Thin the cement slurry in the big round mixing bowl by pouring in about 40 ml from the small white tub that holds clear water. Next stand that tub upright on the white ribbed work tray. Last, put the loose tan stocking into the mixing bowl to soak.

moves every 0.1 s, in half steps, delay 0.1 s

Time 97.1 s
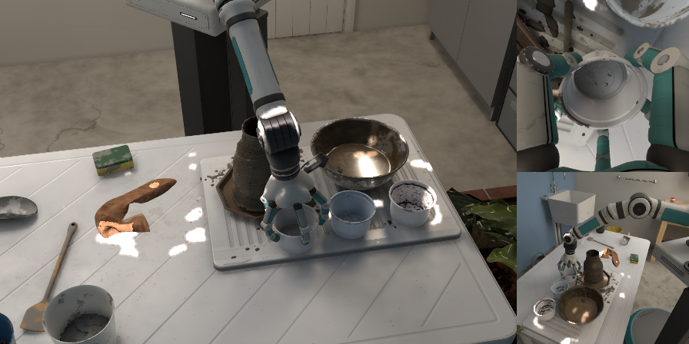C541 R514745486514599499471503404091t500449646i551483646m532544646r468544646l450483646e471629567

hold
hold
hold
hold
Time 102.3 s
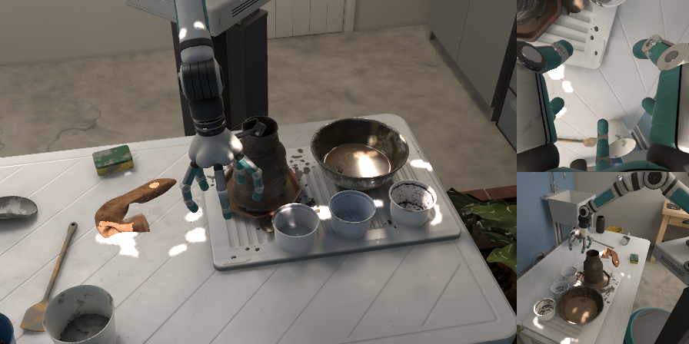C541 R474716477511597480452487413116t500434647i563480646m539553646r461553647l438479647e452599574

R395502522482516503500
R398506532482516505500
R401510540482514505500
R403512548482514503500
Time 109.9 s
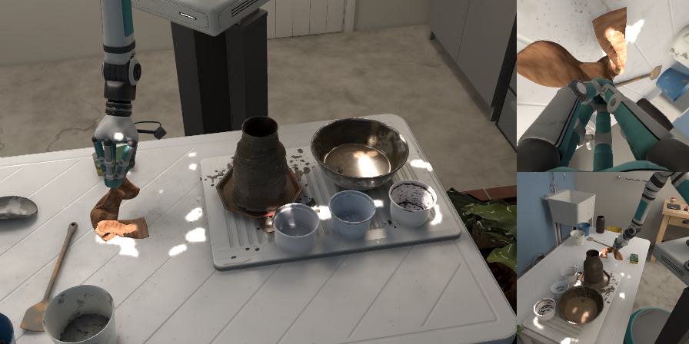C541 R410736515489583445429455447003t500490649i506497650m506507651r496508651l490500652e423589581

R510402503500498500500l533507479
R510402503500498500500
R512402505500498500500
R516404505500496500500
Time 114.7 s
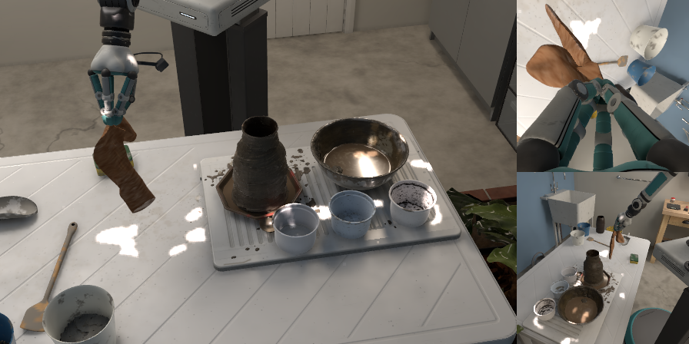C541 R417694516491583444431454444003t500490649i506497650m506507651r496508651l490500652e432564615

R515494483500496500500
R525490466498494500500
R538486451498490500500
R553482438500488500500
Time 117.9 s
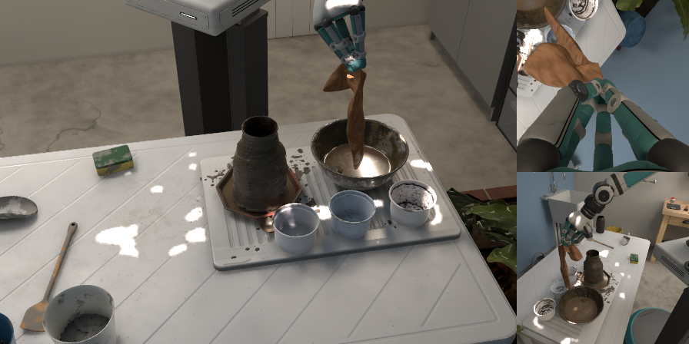C541 R545662518538580454496452412003t500490649i506497650m506507651r496508651l490500652e462567617

R535540588500484500500
R523564564502488500500
R511586537502494500500
R505600516502496502500
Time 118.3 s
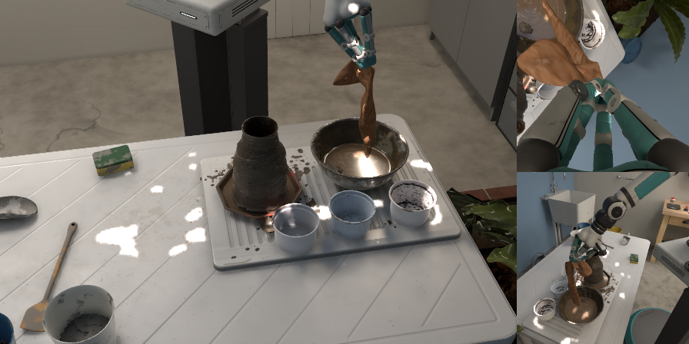C541 R552674534542581458504452412003t500490649i506497650m506507651r496508651l490500652e464566621

R504604506502498502500
R502600502
R502594504502498502500
R504588504502498502500
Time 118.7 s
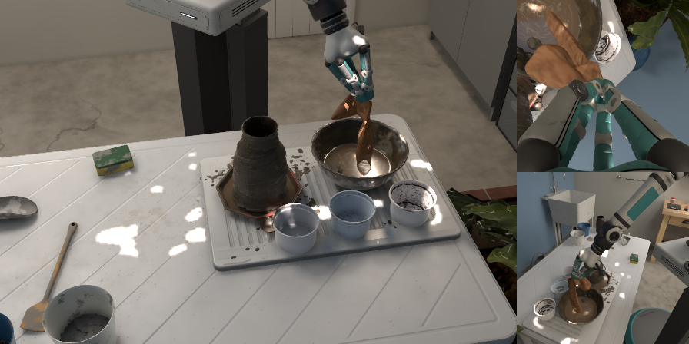C541 R553697536541582460506453412003t500490649i506497650m506507651r496508651l490500652e473572613

R506584504502500502500
R504578504502500502500
R502570504
R502564504500498500500
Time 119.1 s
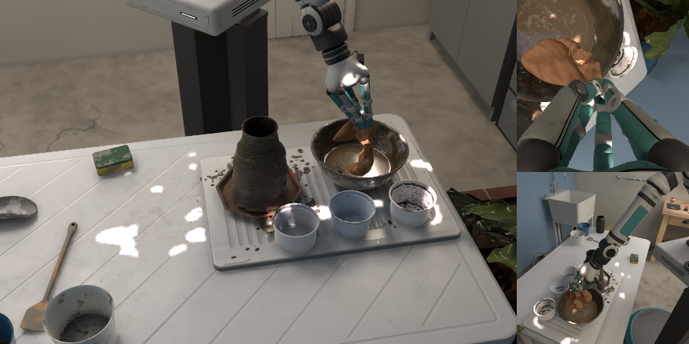C541 R554715536540583462507455411003t500490649i506497650m506507651r496508651l490500652e482582605

R502564504502498502500
R502560502
R502556502
R502552502
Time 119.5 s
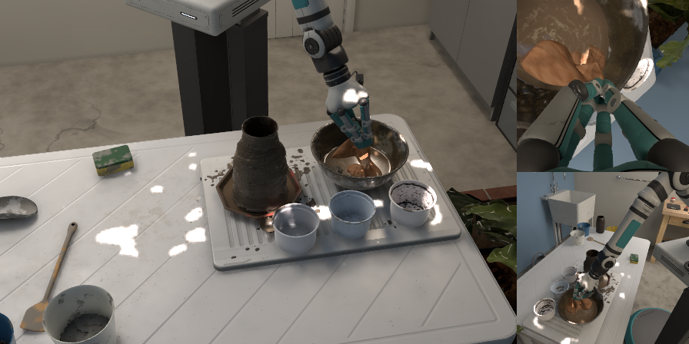C541 R555728536540584463509456411003t500490649i506497650m506507651r496508651l490500652e488591600

R502546502500500502500
R498538502
R498530502
R498518502
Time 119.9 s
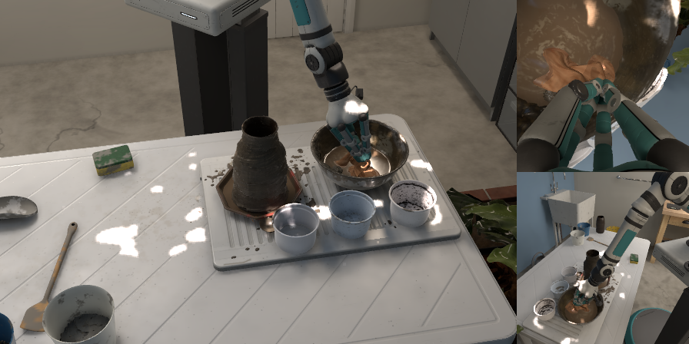C541 R556739537539584463509457410003t500490649i506497650m506507651r496508651l490500652e492598597

R498510502502500500500
R500504500
hold
hold
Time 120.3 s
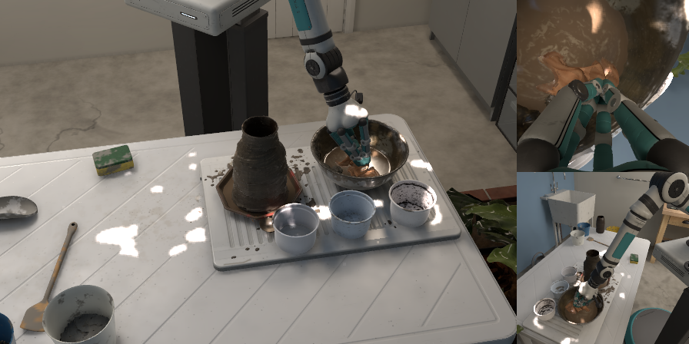C541 R556742537539585464509457410003t500490649i506497650m506507651r496508651l490500652e493600596

hold
hold
hold
R496498500
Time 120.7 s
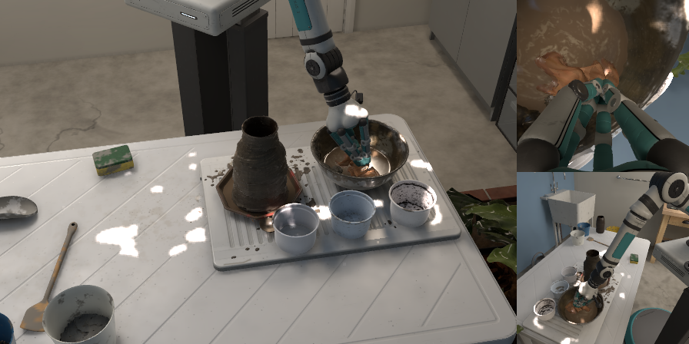C541 R556742537539585464509457410003t500490649i506497650m506507651r496508651l490500652e493601596

hold
hold
hold
Rt500520487i473509482m482476480r517475481l531506480
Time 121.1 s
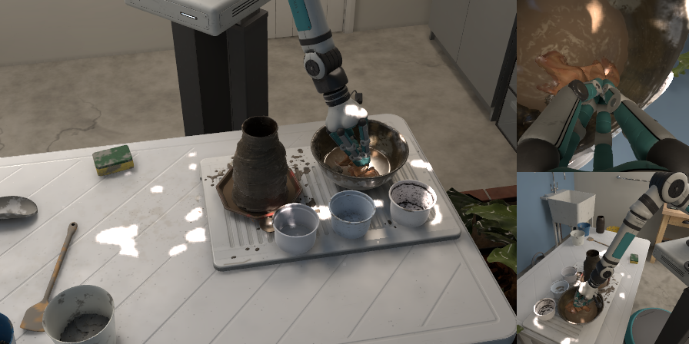C541 R555742537539585464509457410003t500490649i506497650m506507651r496508651l490500652e493600595

Rt500508493i487505491m490488489r508487490l517502489
Rt500491498i508498496m503505495r495504495l496496494
Rt500485500i518495497m510515498r489513497l486492497
Rt500485499i524494499m509514499r486517498l481492498
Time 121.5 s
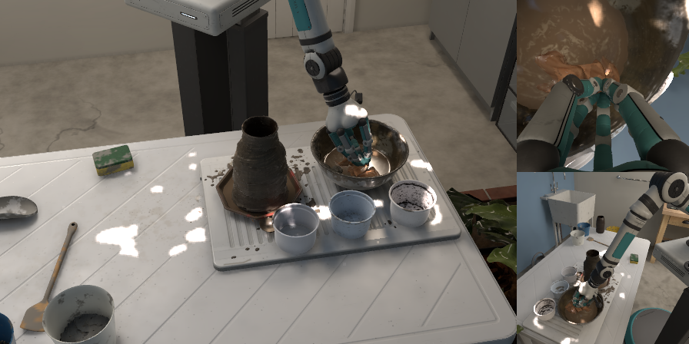C541 R555742537539585464509457410009t500485647i508496648m508510648r494509648l488497649e493600595

Ri515496499m506509499r492511499l487495498
Rt500497499i506498499r497504499l496498498
Ri500500499l501500499
R498494500t500501500
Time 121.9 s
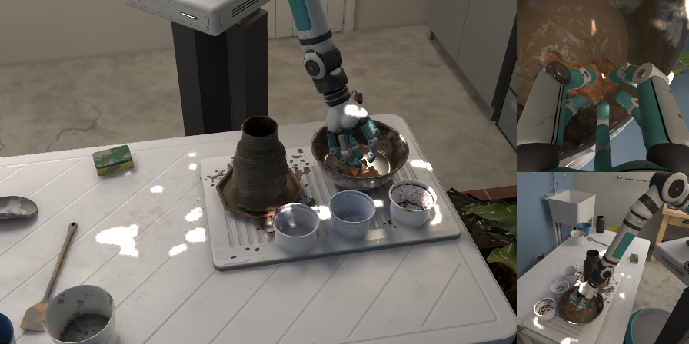C541 R555742537539585464509457410036t500473646i526492646m515521647r485521647l475491646e493600595

R498486500
R498474502
R498458502498500498500
R496440502
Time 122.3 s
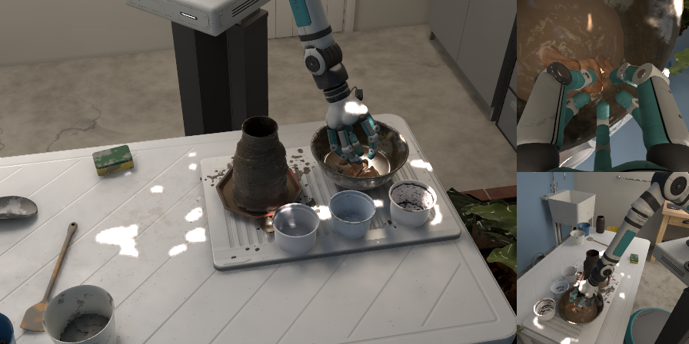C541 R555738537539585463509457410036t500474646i525492646m515521647r485521646l475492646e492598596

R494420504498500498500
R492408507498500496500
R491402509498500496500
R489402509498500498500
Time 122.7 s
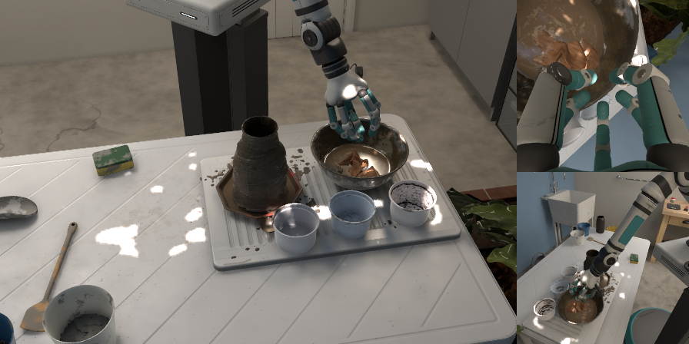C541 R555720538541583462508455411036t500474646i525492646m515521647r485521646l475492646e486587602

R487404511496500498500
R487412513498500498500
R487428513498500498500
R489446509
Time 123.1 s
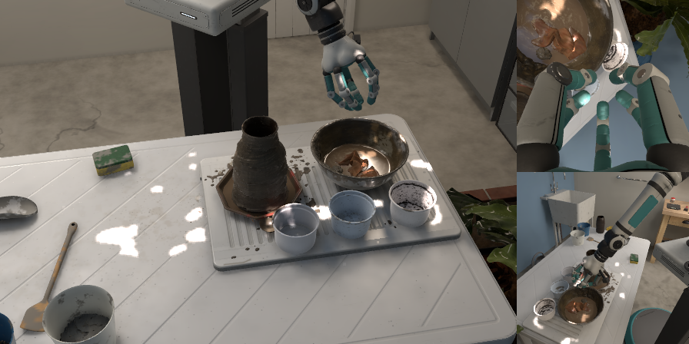C541 R552700540542581460507453412036t500474646i525492646m515521647r485521646l475492646e476575612

R490464507500500498500
R494478502
hold
hold
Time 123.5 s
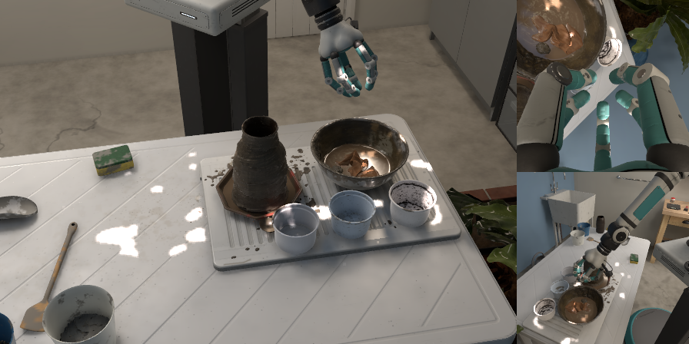C541 R551694541543581460507453412036t500474646i525492646m515521647r485521646l475492646e471570616

hold
hold
hold
hold
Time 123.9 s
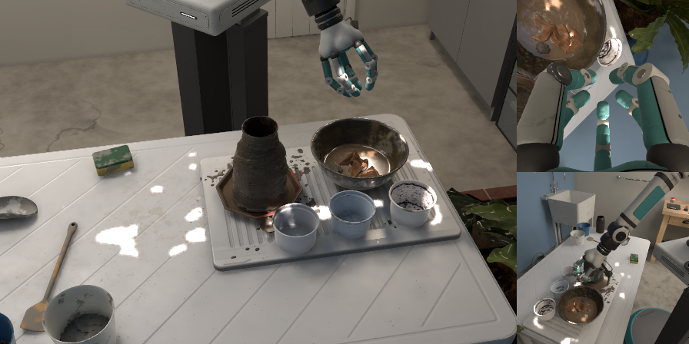C541 R551694541543581460507453412036t500474646i525492646m515521647r485521646l475492646e471570616

hold
hold
hold
hold
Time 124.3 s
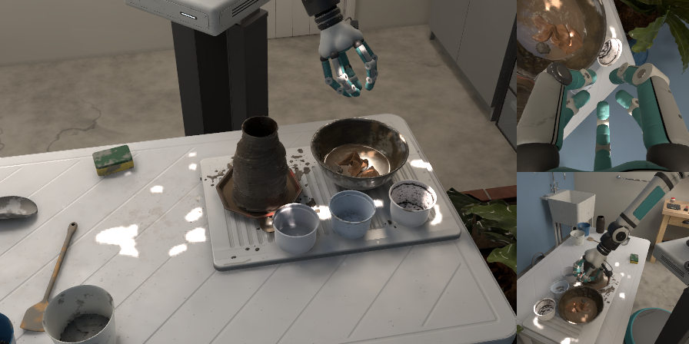C541 R551694541543581460507453412036t500474646i525492646m515521647r485521646l475492646e471570616

hold
hold
hold
hold
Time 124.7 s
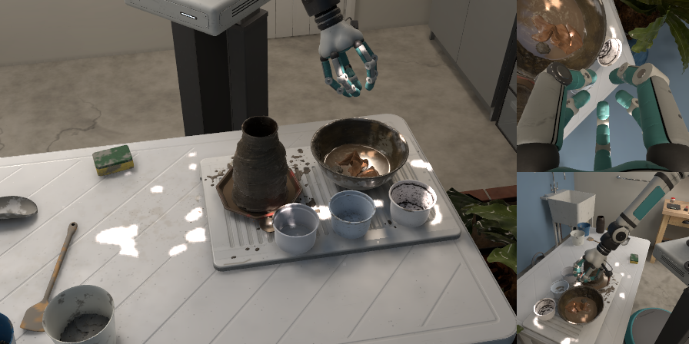C541 R551694541543581460507453412036t500474646i525492646m515521647r485521646l475492646e471570616

hold
hold
hold
hold
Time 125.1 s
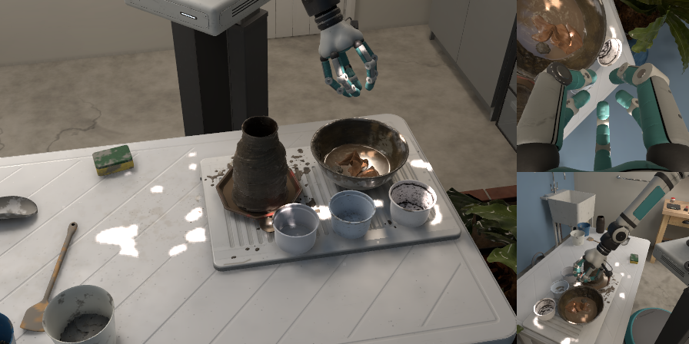C541 R551694541543581460507453412036t500474646i525492646m515521647r485521646l475492646e471570616

done
